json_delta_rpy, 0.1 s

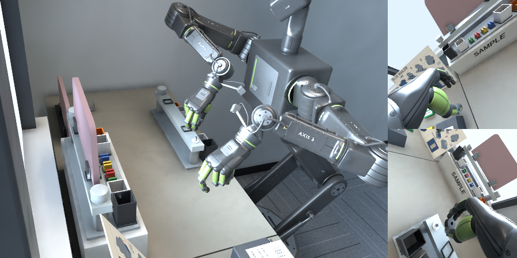R 339 1 176, 9 -13 -99, 84 54 1, 21, tips 15 28 124, 24 63 125, 6 66 125, -10 43 56, -22 42 51. L 412 363 223, 0 1 -100, -99 -13 0, 51, tips 15 -14 124, 24 -80 125, 6 -80 125, -10 -41 66, -21 -39 60. Base. Camera 793 1056 879, -33 -78 -53, -94 33 10

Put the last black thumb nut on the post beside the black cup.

{"right": {"position": {"x": -2.3, "y": 1.0, "z": -9.0}, "grip": 0.06}}
